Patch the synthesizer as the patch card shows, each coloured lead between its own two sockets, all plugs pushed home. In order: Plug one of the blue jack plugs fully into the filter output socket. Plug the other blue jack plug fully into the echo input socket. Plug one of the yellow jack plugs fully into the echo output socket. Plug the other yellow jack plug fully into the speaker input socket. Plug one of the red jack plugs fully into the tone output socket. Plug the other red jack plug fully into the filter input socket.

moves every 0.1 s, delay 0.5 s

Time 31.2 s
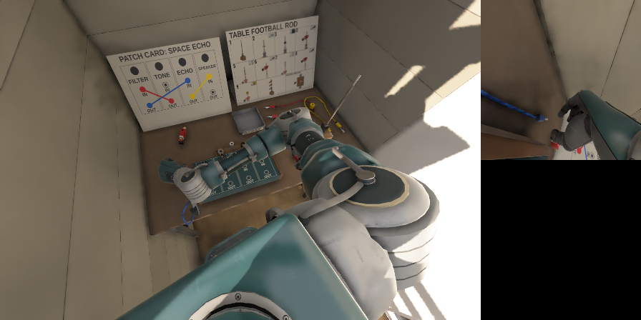C563 R440650319496568573400503493014t515526624i515567625m507544574r490540566l478539559e536599325 E470563

Re510525467
R500500499e508524465
Re505523463
R500500499e503520464
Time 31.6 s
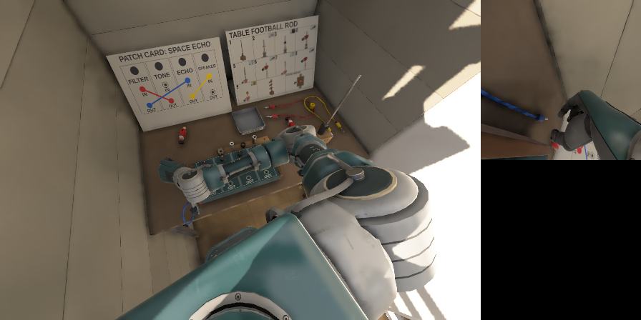C563 R439649319496569573400503492014t515526624i515567625m507544574r490540566l478539559e541609316 E470563

Re502513475
hold
R500499500
hold
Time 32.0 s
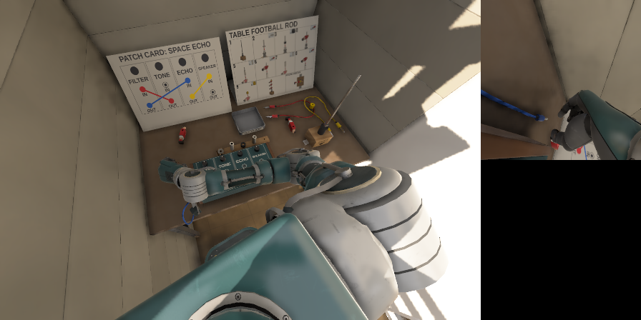C563 R439650319496568573400503492014t515526624i515567625m507544574r490540566l478539559e545619302 E470563

hold
R500501498
R499507499
R499514499500499500500
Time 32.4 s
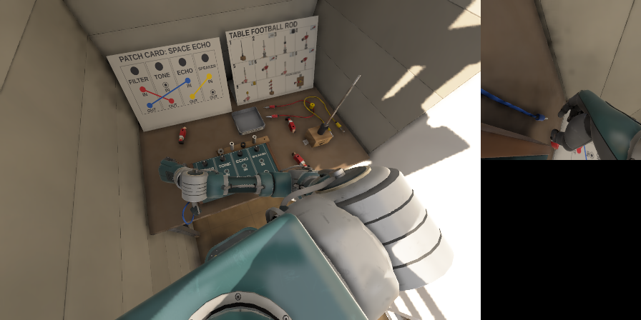C563 R439650320496568573400503492014t515526624i515567625m507544574r490540566l478539559e546625292 E470563

R499519499
R499520499500499500500
R499518499
R499514499t500502500i500498500
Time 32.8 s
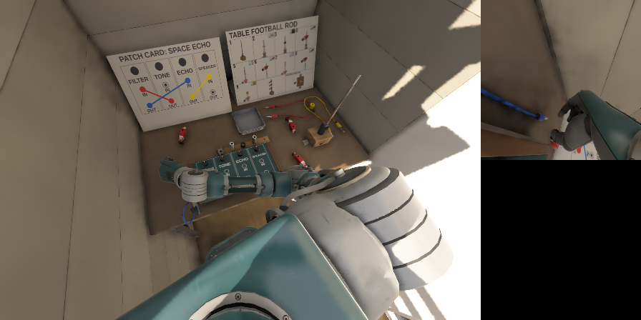C563 R440650320496568573400503492014t515526624i515567625m507544574r490540566l478539559e546625292 E470563

R500511499t500504500i500496500
R500507499t500504500i500496500
R500504499t500504500i500495500
Rt500504500i500495500
